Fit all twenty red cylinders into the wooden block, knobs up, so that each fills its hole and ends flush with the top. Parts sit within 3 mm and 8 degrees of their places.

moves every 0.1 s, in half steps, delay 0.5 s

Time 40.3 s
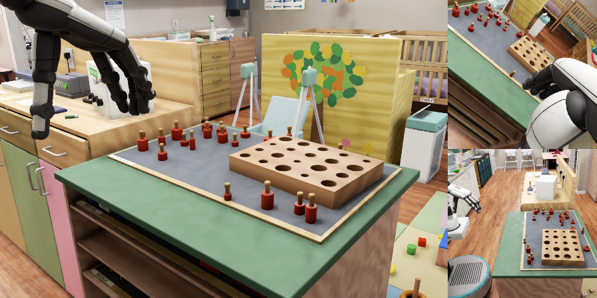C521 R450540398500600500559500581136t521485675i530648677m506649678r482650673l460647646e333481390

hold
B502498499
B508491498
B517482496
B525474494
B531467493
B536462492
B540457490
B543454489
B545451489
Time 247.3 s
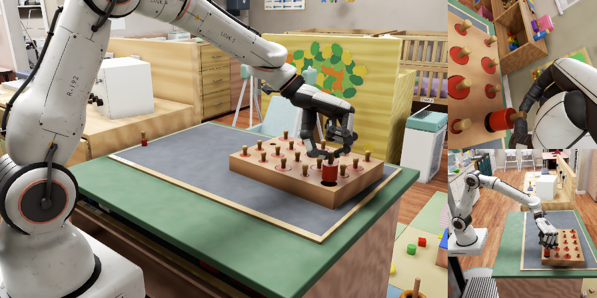C521 R570592468512594467599492513002t525548654i526580657m509564589r486560579l469559572e456491420

R498512499
R498516499
R498520499
R498524499
R498524499
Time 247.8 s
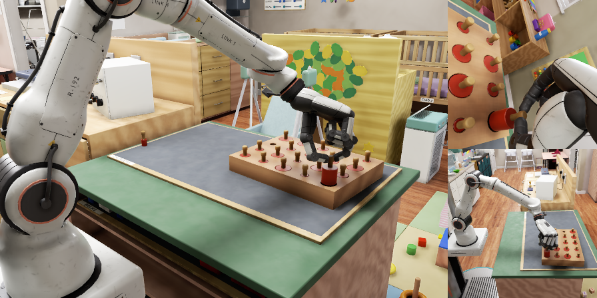C521 R569594468511594467599493513002t525548654i526580657m509564589r486560579l469559572e456491420

R498524499
R498522499
R499516497
R499508497
R498502499
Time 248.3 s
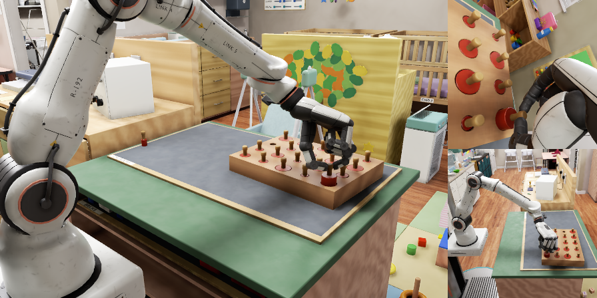C521 R569600468511594467599493513002t525548654i526580657m509564589r486560579l469559572e458492422

hold
hold
hold
Rt500504498i500497498
R499500497t500501500i500499500
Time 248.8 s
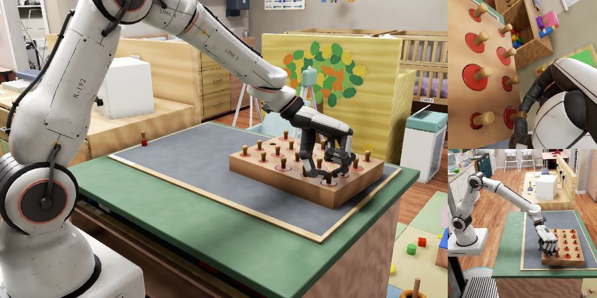C521 R569605468511594467599493513002t525548654i526580657m509564589r486560579l469559572e460494423

Rt500499500i500501500
Rt500498500i500501500
Rt500498500i500502500
R498496499t501497500i500503500
R497478501t500492500i499511499m500499506r500500504l501498505
R491458506t500492500i499511499m500499508r500498505l500498505
R467452526500492500500t500496500m500499508r500498510l501497508
R437460548500486500500i499503500m499500508l500499505
R420474563500482500500t500501500m499499507l500500504
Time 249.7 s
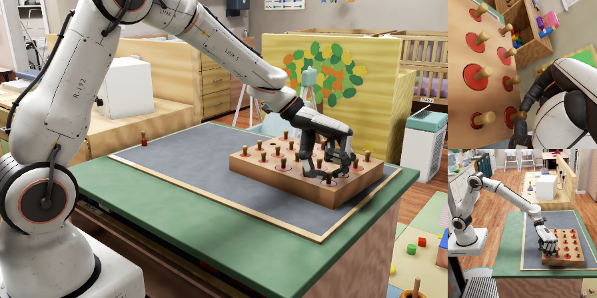C521 R569605468511594467599493513005t524546655i526582657m509564589r486560579l469559572e460494423

R415486567500480500500m500499506r500500503l500500502
R414494569499480502500m500500503r500500503l501500502
R414498569499482502500m500500502l501500502
R414500569502482501500r500499502l501500502
R411500570502480501500l500499502
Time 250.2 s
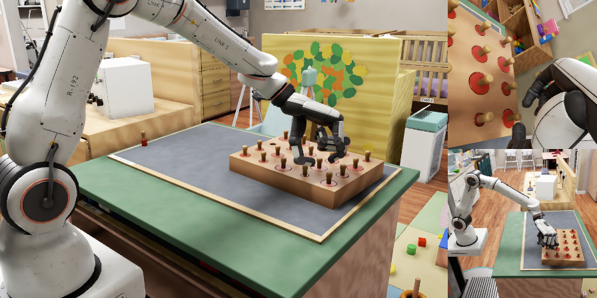C521 R562596474513594468598492518018t525539655i525593656m509563599r486558589l469556580e453490421

R412498568501480503500
R414498569501480503500
R414500569501480503500l501500500
R411500570501480503500
R415500567502480501500
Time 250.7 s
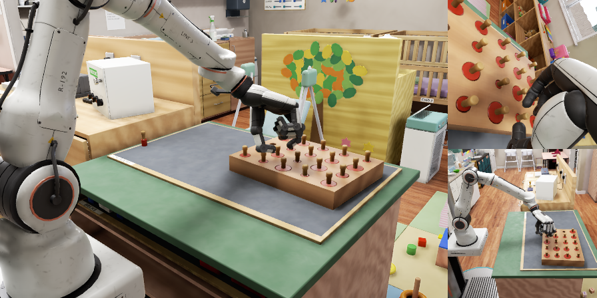C521 R540594493520594471593491535017t525540655i524594656m509562605r486558593l470556583e444487421

R414498569502480501500
R414498569501480503500
R414498569501480503500
R415500567502480501500
R415500567503480502500
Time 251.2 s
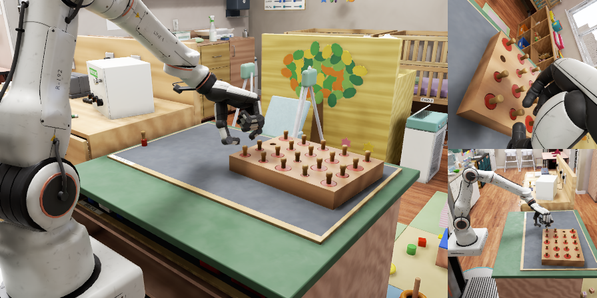C521 R516594512525593474585492552017t525540655i524594656m509561605r486557594l470556584e437487423

R415498567502480504500
R416498565501480503500
R415498567502480501500
R416498565502480501500
R418498567502480501500
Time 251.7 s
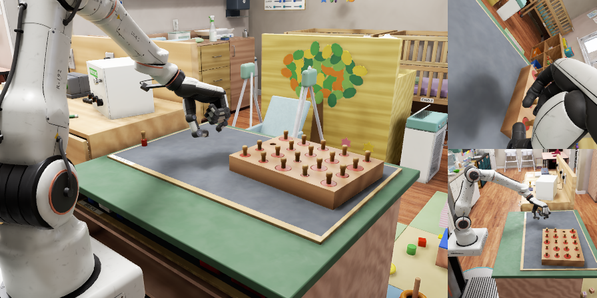C521 R493594532530593479573492567017t525540655i524594656m509561605r486557594l470556584e432488429

R418498567502482501500
R415498567502480501500
R415498567503480502500
R415502567503480502500
R419508565502480501500
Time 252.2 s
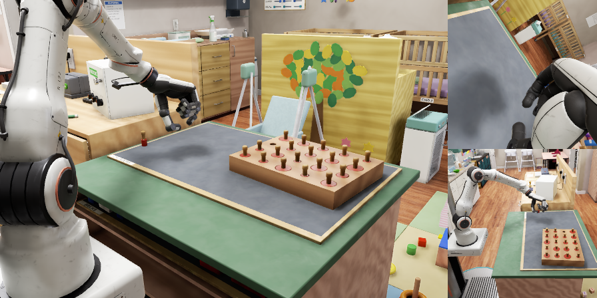C521 R470594551533593485559492580017t525540655i524594656m509561605r486557594l470556584e426492437

R423520563502480501500
R430530555502484501500
R453534537503490502500
R477532518503494502500
R495520504
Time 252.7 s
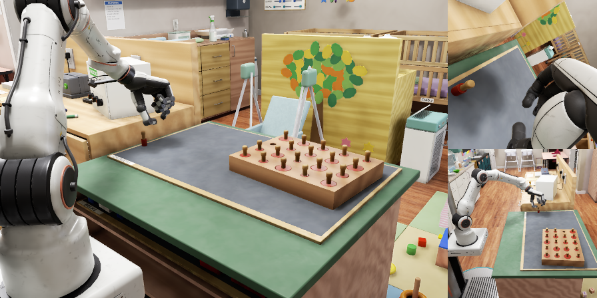C521 R447595571535593491544492589017t524540655i524594656m509561605r486557594l470556584e420499447

R501506498
hold
hold
hold
hold
